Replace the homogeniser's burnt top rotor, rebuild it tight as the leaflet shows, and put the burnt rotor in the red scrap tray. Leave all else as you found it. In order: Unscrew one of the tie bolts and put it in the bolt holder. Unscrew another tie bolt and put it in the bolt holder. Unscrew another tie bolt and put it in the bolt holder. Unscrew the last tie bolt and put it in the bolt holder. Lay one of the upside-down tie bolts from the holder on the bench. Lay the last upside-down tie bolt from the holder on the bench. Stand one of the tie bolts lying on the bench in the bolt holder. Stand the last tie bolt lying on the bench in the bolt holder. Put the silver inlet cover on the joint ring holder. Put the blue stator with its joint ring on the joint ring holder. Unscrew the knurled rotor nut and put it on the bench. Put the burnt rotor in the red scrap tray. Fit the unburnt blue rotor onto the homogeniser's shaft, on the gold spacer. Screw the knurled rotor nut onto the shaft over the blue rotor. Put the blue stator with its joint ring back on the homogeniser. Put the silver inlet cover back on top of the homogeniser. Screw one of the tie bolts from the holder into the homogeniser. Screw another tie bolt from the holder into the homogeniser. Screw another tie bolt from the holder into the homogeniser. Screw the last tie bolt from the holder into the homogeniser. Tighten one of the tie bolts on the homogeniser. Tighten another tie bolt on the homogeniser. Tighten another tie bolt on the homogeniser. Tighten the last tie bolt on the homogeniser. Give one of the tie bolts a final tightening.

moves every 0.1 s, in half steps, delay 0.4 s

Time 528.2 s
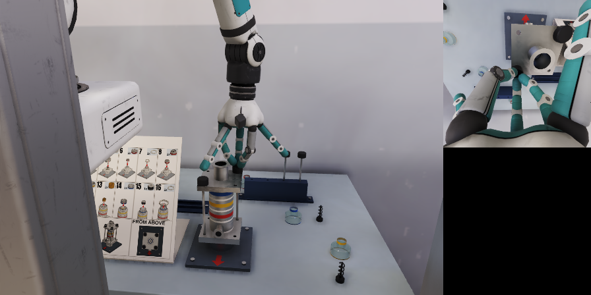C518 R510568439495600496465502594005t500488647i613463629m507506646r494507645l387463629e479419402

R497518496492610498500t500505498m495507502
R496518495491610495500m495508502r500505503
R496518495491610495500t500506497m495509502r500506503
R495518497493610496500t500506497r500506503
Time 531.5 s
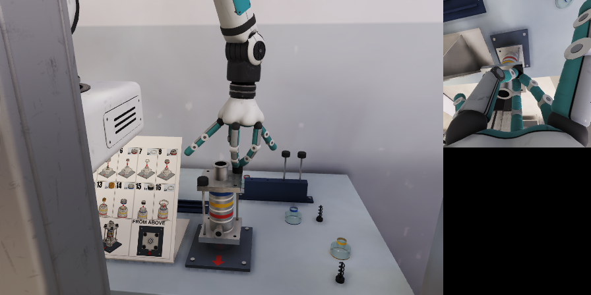C518 R510568439494600495552499415007t500489647i613463629m508508647r492510648l387463629e478419401

R499498497506394506500m499500500
R499498497506394506500r501500500
R499498497506392506500
R499500497506392506500
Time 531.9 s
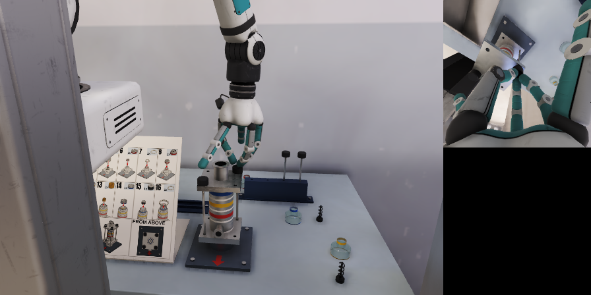C518 R510568439494600495595504468006t500489647i613463629m507508647r493509647l387463629e478419401

R498500499508392506500
R498498499508392506500
R499498497506394506500
R499498497507394504500
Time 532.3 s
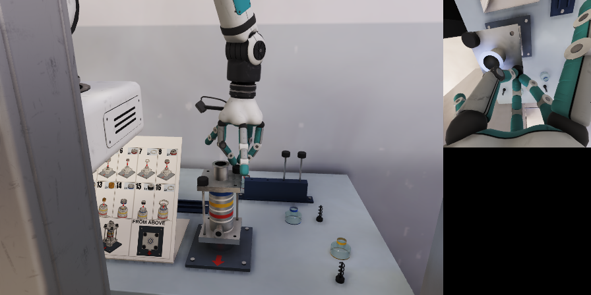C518 R510568439494600495584508554006t500489647i613463629m507508647r493509647l387463629e478419401

R499500497507392504500
R499500497506392506500
R499498497506394506500
R501498498506394506500
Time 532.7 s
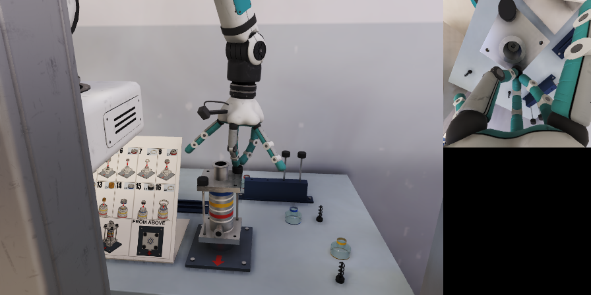C518 R510568439494600495530507595006t500489647i613463629m507508647r493509647l387463629e478419401

R499498497507392504500
R499498497507392504500
R499498497506392506500
R499500497506394506500
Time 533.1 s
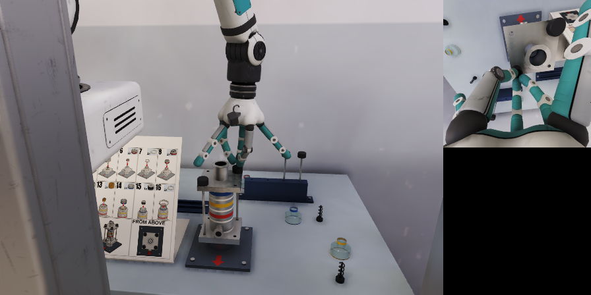C518 R510568439494600495453501588006t500489647i613463629m507508647r493509647l387463629e478419401

R499500497508394506500
R499498497508392506500
R499500497507398504500
R499510497504432502500
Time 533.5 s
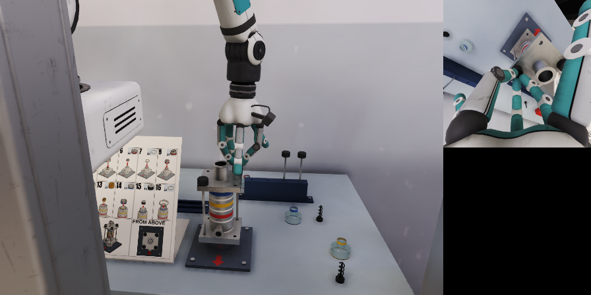C518 R510568439494600495402495518006t500489647i613463629m507508647r493509647l387463629e478419401

R498520499502478501500
R499518497498536499500
R499518497496582495500r501500500
R499518497493604496500t500501500m498500500
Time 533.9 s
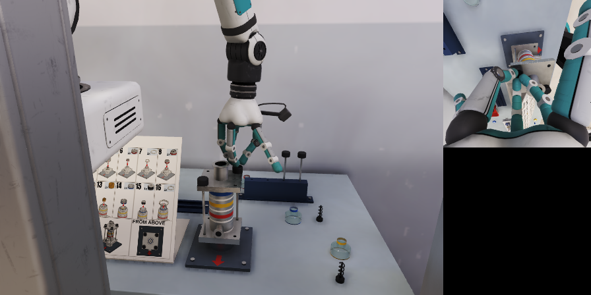C518 R510568439494600495416492446006t500489647i613463629m507508647r493509647l387463629e479419402

R499518497493610496500
R499518497491610495500m497501500
R499518497491610495500m496501500
R499518497491610495500r500499501
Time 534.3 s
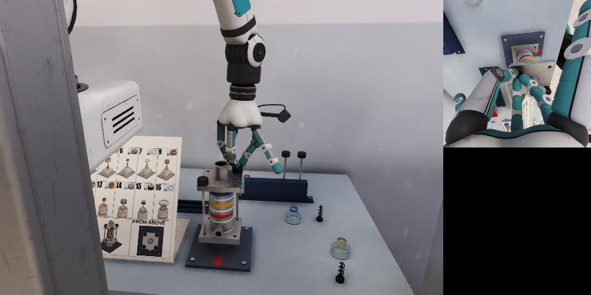C518 R510569439494600496406493467006t500489647i613463629m508508647r494509646l387463629e479419402

R499518497494610494500
R499518497494610494500t500502499m495502500
R499518497491610495500m495503500
R500518496490610497500t500503498r500501502
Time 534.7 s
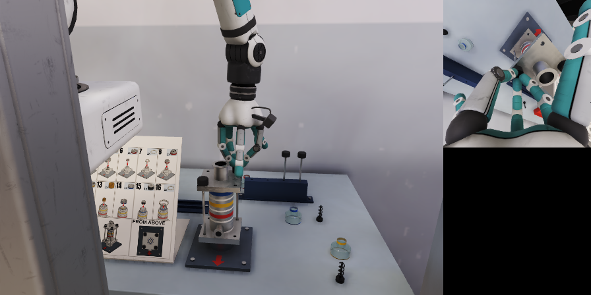C518 R510569439494600496415497553006t500489647i613463629m508507647r494508646l387463629e479419402

R500518496493610496500m495504501r501502502
R498518495493610496500t500505497m495505501r501503502
R497518494493612496500m494506501r500504502
R496518495491612495500m494507501r500505502
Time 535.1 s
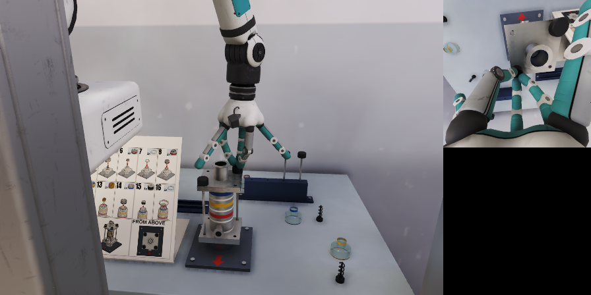C518 R510569439494600496478503598005t500487648i613463629m507506646r494506646l387463629e479419402

R497518496490610497500t500506497m494508501r500505502
R497518496492610498500t500504498r501506502
R497516494493610496500t500499501m494509502r500507503
R497516494493610496500t500498501m495510503r500507504
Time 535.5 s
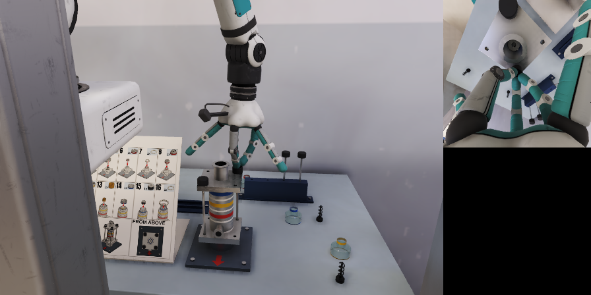C518 R510569439495600496546506589004t500488647i613463629m507505646r494506646l387463629e479419402

R497516494493610496500t500498501m495511503r500507504
R497516494492610498500t500498501m495511503r500508504
R496516495492610498500m495511503r500508504
R496516495493610496500t500498501m497509503
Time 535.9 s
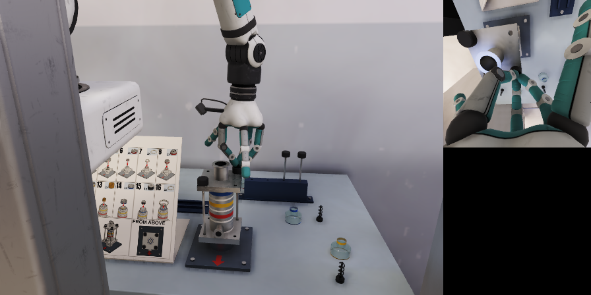C518 R510569440495600496598506519001t500491646i613463629m506505645r494506645l387463629e479419402

R496516495493610496500r500507504
R497518494493610496500m498509503r499507504
R497518494493610496500
R496518495493610496500t500501500m498509503
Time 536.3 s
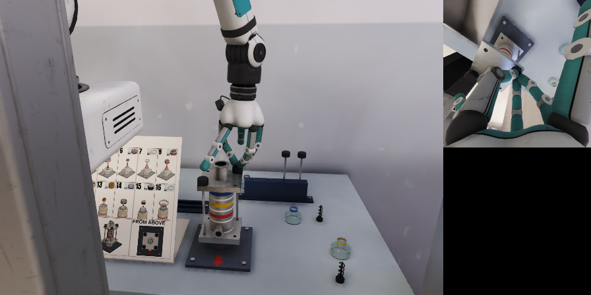C518 R510569439494600496587503451003t500491646i613463629m506507646r494508646l387463629e479420402

R496518495495610497500r498506503
R496518495495610497500m498508503
R495518497495586497500m498508503r497505503
R495516497498544499500
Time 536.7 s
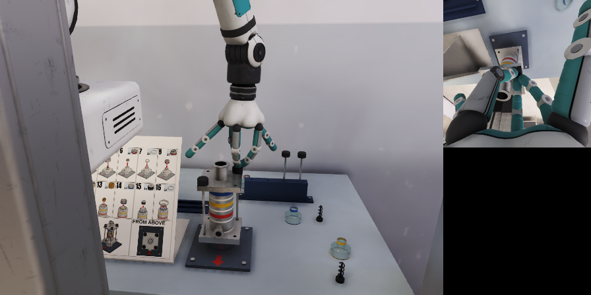C518 R510569439495600495526497404005t500489647i613463629m506508646r494509647l387463629e479419402

Rm499508503r496505503
hold
R494516499499502502500r495504503
hold
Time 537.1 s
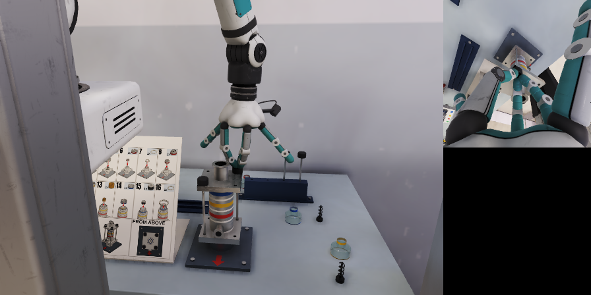C518 R510569439495600495452493412005t500490647i613463629m507509646r495510647l387463629e479420402

hold
Rm499507503r494504503
R495504497501500498500t500496500m501510503r492507503
R495484497505500496500t500492500m504514503r489510503
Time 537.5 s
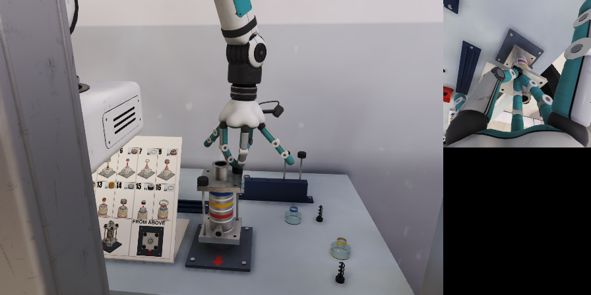C518 R510569439494600495451493413006t500490647i613463629m507509646r494510647l387463629e479420402

R497462501506494494500t500490500m507517502r488513502
R505446507508480493500t500489500m509506499r490514500
R514456521507454495500t500489500m509502498r495508498
R528482537504426497500t500492500r499503498
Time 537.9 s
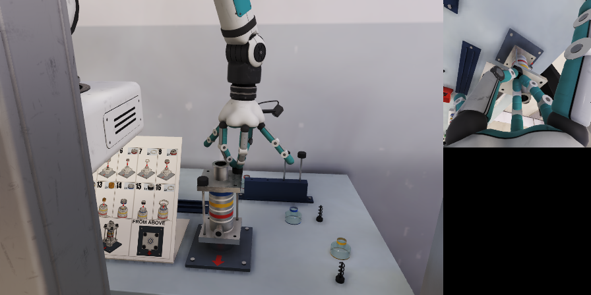C518 R510568439495600496451494413017t500486647i613463629m507517649r489513648l387463629e478418401

R537502549501406498500t500495500m503501499r501499499
R541510554500398500500
R540512556500394500500
R540512556502392501500r501500500
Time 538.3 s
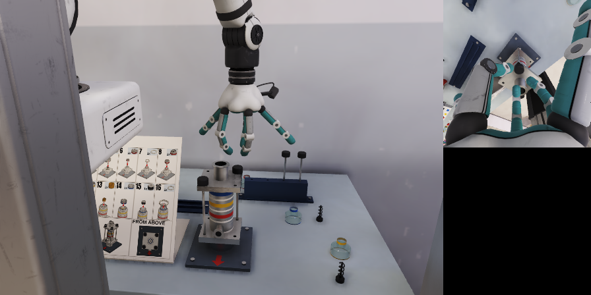C518 R512560443500600500473500404041t500474647i613463629m517523647r480525648l387463629e474414397

R540510553502392501500m499500500
R540512553503394499500
R539514555501392498500r501500500
R539514555501392498500
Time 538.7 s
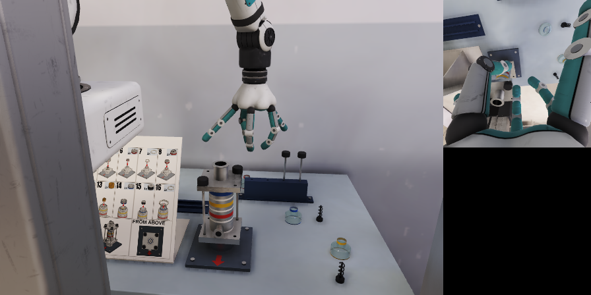C518 R522562456500600500556500417043t500471647i613463629m518523647r481524647l387463629e480422405

R539512555500392500500
R540512553500394500500
R540514553502394501500
R539514555503392499500
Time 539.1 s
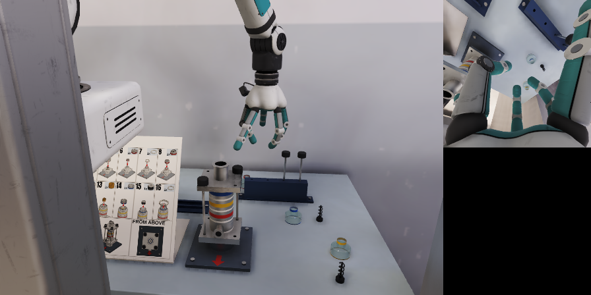C518 R529565467500600500596500472043t500471647i613463629m517524647r482524647l387463629e483429410

R539514555503392499500
R539514555501394498500
R538520552501398498500
R528534540500418500500
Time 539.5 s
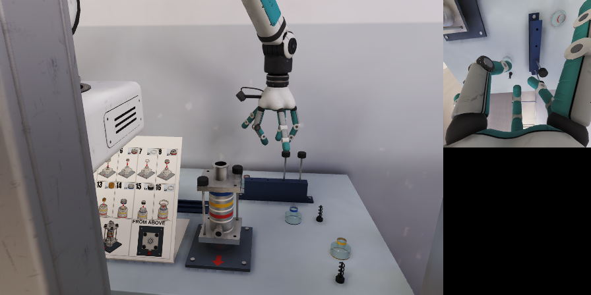C518 R539568480500600500582500557042t500471647i613463629m517523647r483524647l387463629e489443418

R518550526500446500500
R508554511501472498500
R501548503
R498528499
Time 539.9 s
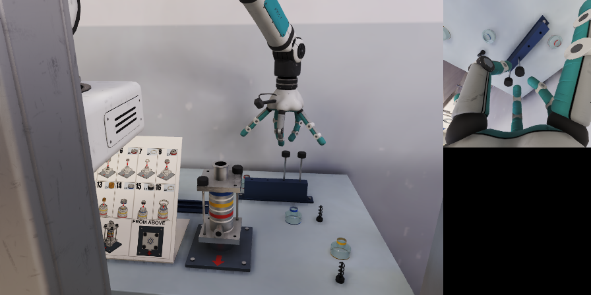C518 R547572491500600500529500596042t500471647i613463629m517523647r483524647l387463629e492454422

hold
hold
hold
hold
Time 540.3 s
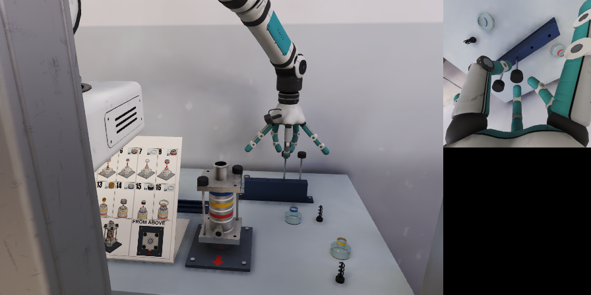C518 R548584493500600500512500599042t500471647i613463629m517523647r483524647l387463629e494467425

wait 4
Rt500501500m499499500r501498500
Rt500504500m497496500r503496500
Rt500508500m495494500r505493500
Rt500510500m494492500r506491500
Rt500505500m497496500r504495500
Rt500505500m496495500r503496499
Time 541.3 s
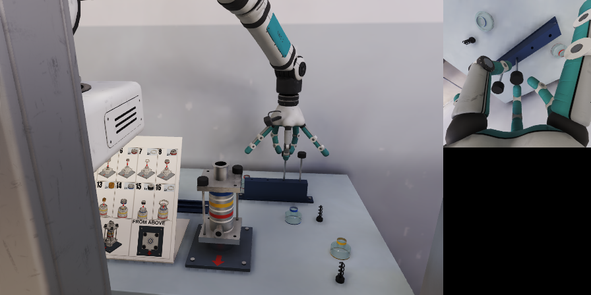C518 R548584493500600500512500599039t500472647i613463629m517522647r484522647l387463629e494467425

Rt500505498i499500501m497496498r504495497
Rt500510494i495502505m494492495r506491494l504501503
Rt500511493i494502505m494492494r507490494l506502505
R499482497t500512494i493502506m494492495l506502505
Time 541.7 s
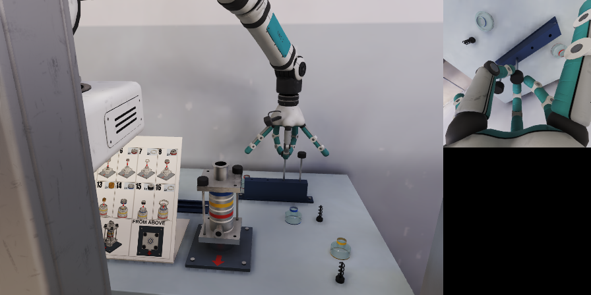C518 R548584493500600500512500599023t500480647i613463629m512516647r489516647l387463629e494467425

R499460497t500514493i494502505m493490494r508489494l506502505
R497434496t500516492i494502505m492489493r509488493l506502505
R496416498i494502505l506502504
R490412493500490500500t500514492l506502504
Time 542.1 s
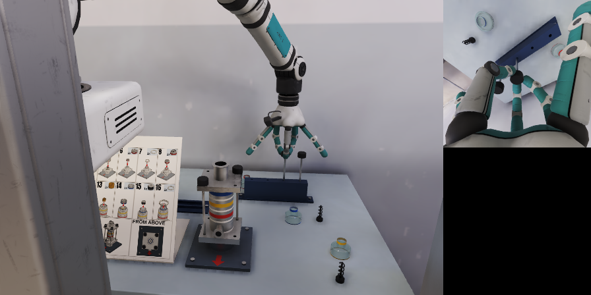C518 R548584493500600500512500599020t500482646i608465634m510514646r489514646l392465633e494467425

R480420482500478500500m493490494r508489493l506502504
R461432463499456502500t500513493r507489493l507502504
R441444445499432502500m493491494l507502504
R426448431500412500500t500514492m492490493l505502503
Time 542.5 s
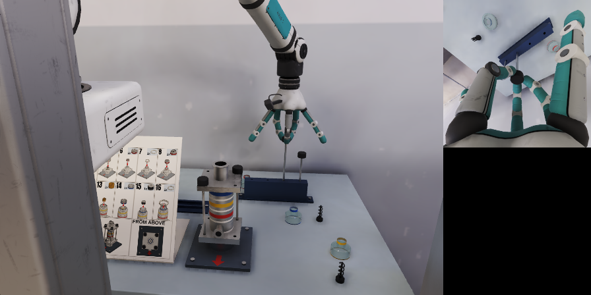C518 R548567493501600500509500600019t500483646i601467639m511514646r490514647l400467639e492455422

R416448423500402500500r508488493l504502502
R414448420497398501500
R414448420497396501500
R414448420499396502500
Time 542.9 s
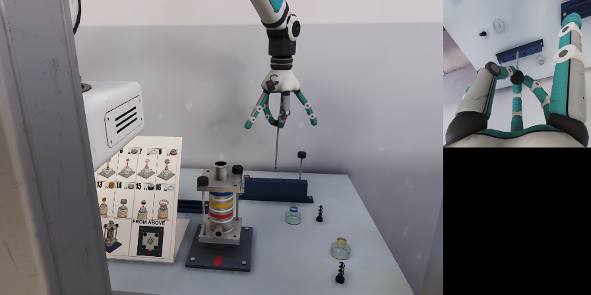C518 R537555483500600501464500593019t500483646i600468640m511515646r490514647l407470644e485435415

R414448420499396502500t500513493m493490494r508489493l501500500
R414448420497396501500
R415450422498396499500
R422456429499406502500
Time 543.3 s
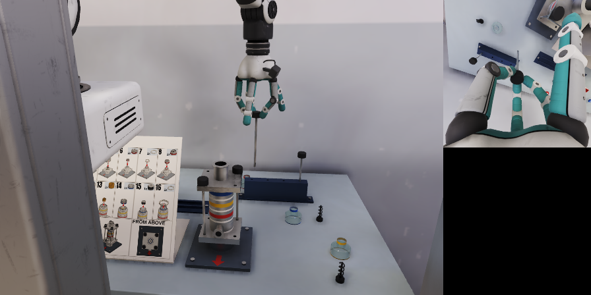C518 R518544466500600501409500542019t500483646i600468640m510515646r490514647l410471645e472416402

R434462437499420502500
R451474451499436502500
R464490465497452501500
R478510477497472501500
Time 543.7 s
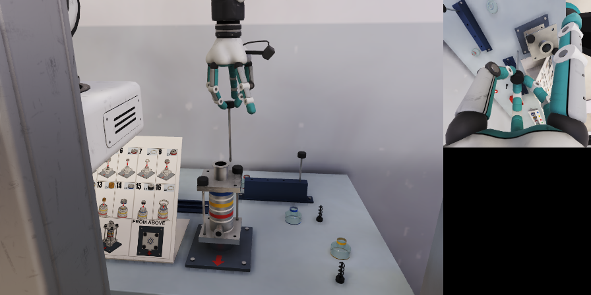C518 R502535451501600501403501477019t500483646i600468640m511515646r490515647l411471645e462406389

R488526489499486502500
R496522495m494491494r507489493
hold
R501500498500500500500
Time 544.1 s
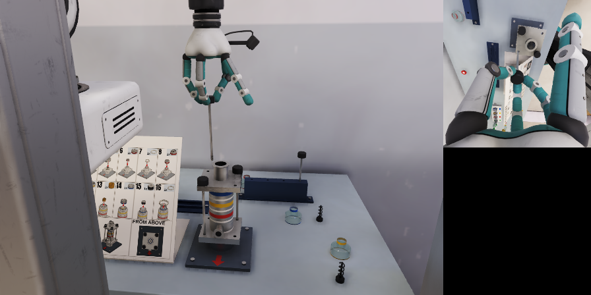C518 R492532441501600500422500437019t500483646i600468640m511515646r490515647l411471645e453400377

hold
Rt500514492m493490494
hold
hold
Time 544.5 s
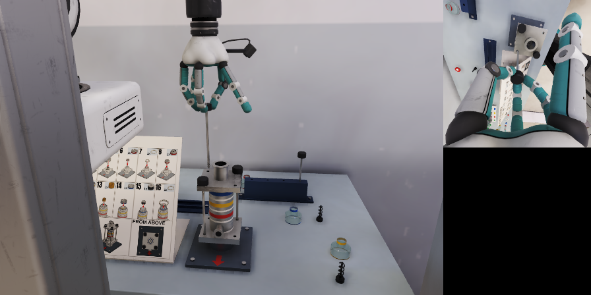C518 R491535441500600500423500436019t500483646i600468640m511514646r490514647l411471645e454401379

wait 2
R500508496504500502500
R500516496505500503500
R500518496
R501514498502500501500
R501508498
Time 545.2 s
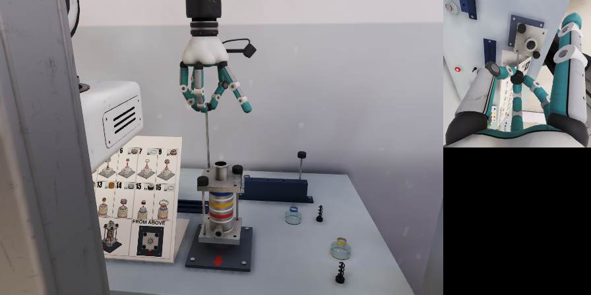C518 R491536441499600501424500436019t500483646i600468640m511514646r490514647l411471645e454401379

hold
hold
hold
R501524498
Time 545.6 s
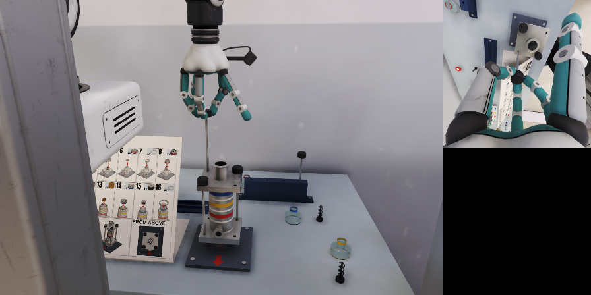C518 R491539441498600502424500436019t500483646i600468640m511514646r490514647l411471645e455401381

R501550498
R501572498
R501584498
R499590497
R501586498
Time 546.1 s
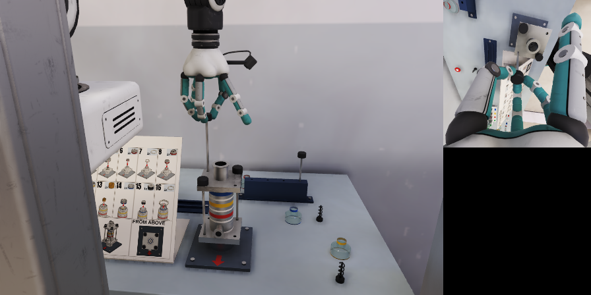C518 R491544441498600502424500436019t500483646i600468640m511514646r490514647l411471645e458403385

R499570497
R500552496
R499534497
R499520497
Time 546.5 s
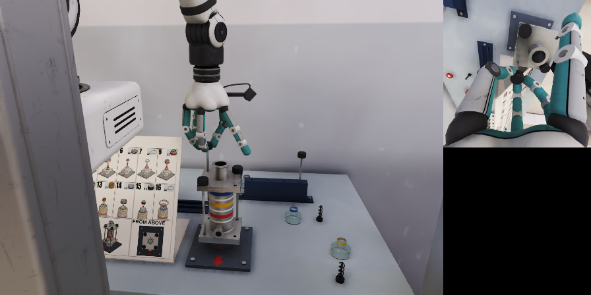C518 R491563441498600502424500435019t500483646i600468640m511514646r490514647l411471645e466411398

R499508497
R501502498
hold
hold
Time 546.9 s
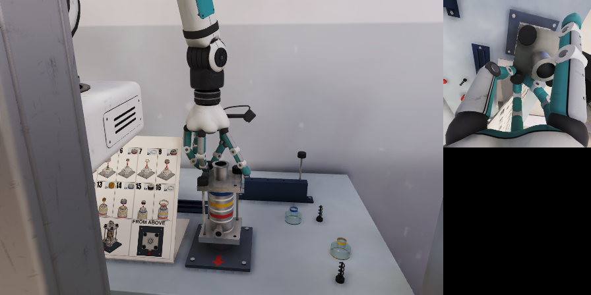C518 R491572441498600502424500436019t500483646i600468640m511514646r490514647l411471645e470416404

Rt500507496m496495497r503494497
Rt500499500m500499500r500499500
Rm500501500r500501500
Rm500501500r500501500
Rt500500499m500501500r499501500
Rt500499500m501501500
Rt500495500i501500499m503504499r497504499l498499499
Rt500493500i507498495m504506499r496505499l489496494
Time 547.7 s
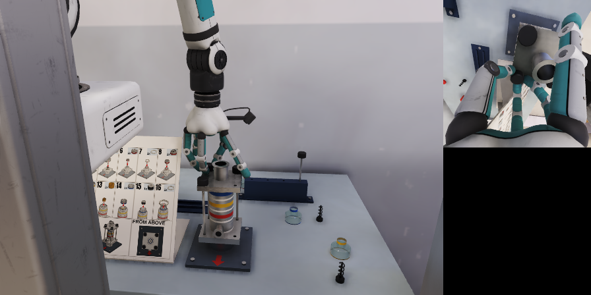C518 R491572441498600502424500436023t500481646i600468640m512516647r489516647l411471645e470417404

Rt500495500i510497492m503504500l487496492
R499498497l484495490
R499490497i507498494l486496490
R499474497498500499500i504498496
R499460497i503499497l495498495
R499450497496500498500l497499497
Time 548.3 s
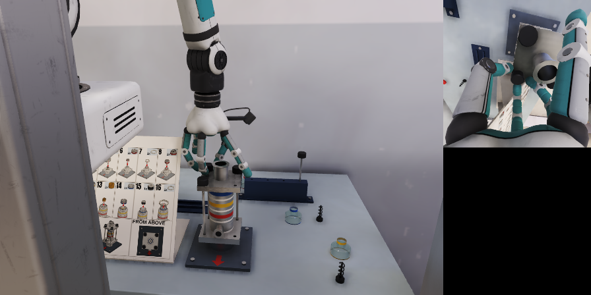C518 R492572441498600502424500436035t500474646i607466635m515521646r485521646l400468639e470417404

R499458497
R499478497498500499500
hold
hold
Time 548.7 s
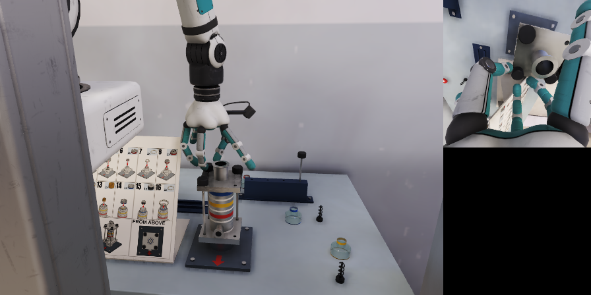C518 R491566441499600501424500436036t500474646i612464630m516521646r485521646l389464630e467412399

hold
hold
R501498498499494497500t500503500m498498500r502498500
R500498500497488496500t500506500m496495500r504495500
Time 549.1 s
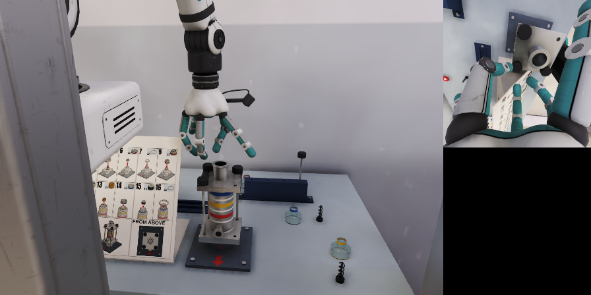C518 R491562441500600500424500435036t500474646i612464629m516521646r485521646l388464629e465411398

R500498500495484497500t500509500m494493500r505492500
R498500499493482496500t500511500m493491500r506491500
R498502499493482496500t500507500m496495500r504495500
R500504500495484497500t500503498i498501502m498497498r502497498l502501502
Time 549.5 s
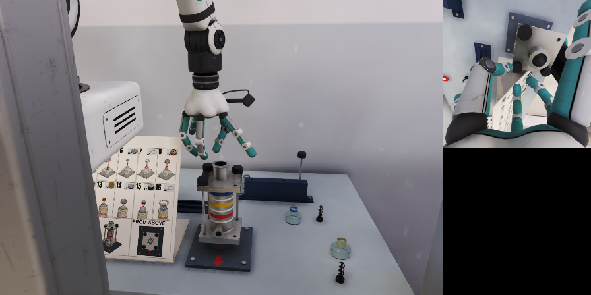C518 R492562441501600499426500433034t500476646i612464629m515520646r485520646l388464629e465411398

R500506500496490498500t500501500i501500500m499499500r501499500l499500500
R501510498498494499500t500503500m498496500r502497500
R500514496t500503501m498497501
R500516496501498498500t500501499m499499499r501499499
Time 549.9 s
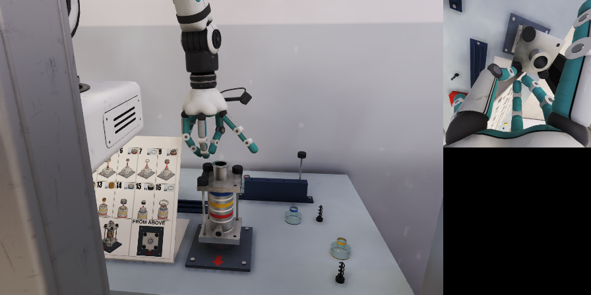C518 R491562441503600495433499425014t500486647i612464629m509513647r491513647l388464629e464412400

R499512497t500503498i498500501m498498498r502497498l504501503
R499510497t500499500i501499499m499499500r501500500l501500500
R501516498t500502499i500500499m498498499r502498499l502500502
R501522498500508500500t500502500i499500500m498498499l503501503
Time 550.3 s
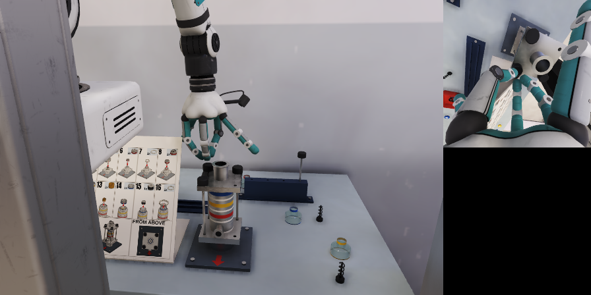C518 R491565441504600494438498422008t500489646i612464630m507510647r492510647l387463629e465413402

R501516498503542499500i497501502l505502504
R501516498505578496500t500501500i495501504r501500500l505502504
R501516498506598494500l505502504
R501516498504602493500i496501503l504501503
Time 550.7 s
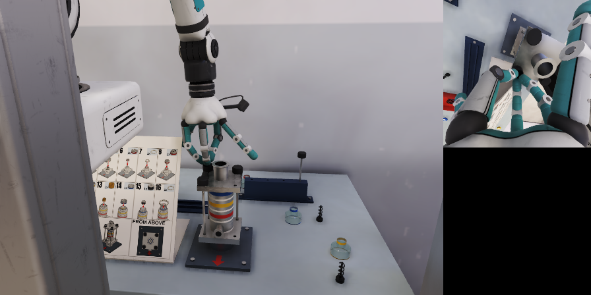C518 R491568441505600494438498421005t500490645i610464631m507509646r493509645l389464630e466415404

R503514499503602495500i496502503l504501503
R503514499505602496500
R504514497506602494500
R504514497504602493500
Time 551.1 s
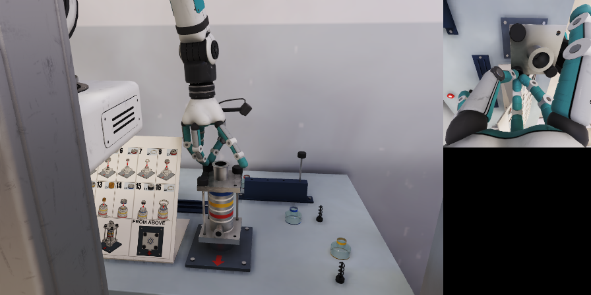C518 R491568441505600495406503467004t500491645i605465635m507508645r494508645l395466636e466415404

R504514497504602493500i499500501
R504514497506602494500
R504512497506602494500
R505512496504602493500
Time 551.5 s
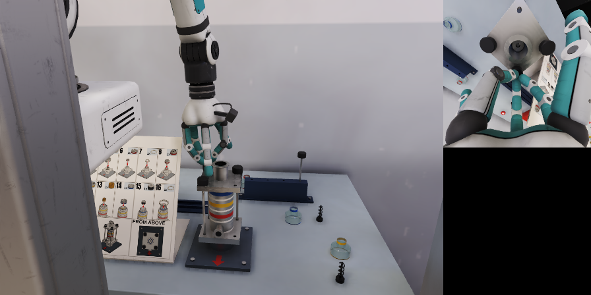C518 R491568441505600494409507540002t500492645i602467637m507506644r494507644l398467638e466415405

R503512495503602495500
R503512495503596495500
R501512494502560496500
R501512494501522498500
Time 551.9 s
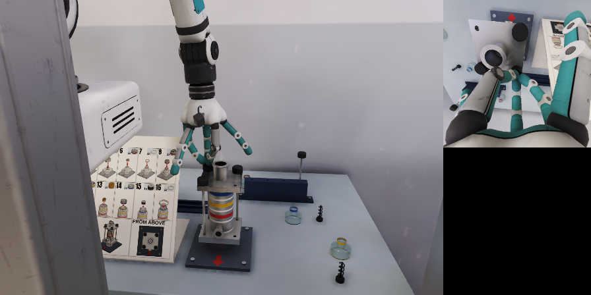C518 R491568442505600495460507592001t500492645i602467638m507505644r494506644l398467638e466415405

hold
hold
R501500494
R501490494497494501500
